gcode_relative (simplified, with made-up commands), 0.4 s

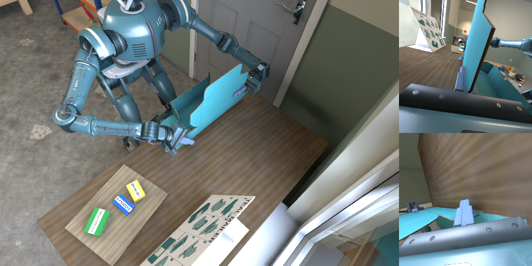R 547 -155 35, 34 67 -66, 1 -70 -71, 0. L 534 122 112, 0 -100 -1, -100 0 1, 3. Base. Camera 966 -598 986, -37 43 -82, 71 70 5

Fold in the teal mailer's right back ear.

T1 G91 G1 X-50.7 Y25.0 Z2.1
T2 G91 G1 X0.0 Y0.0 Z0.0 A0.0 B0.0 C0.0 S0.0
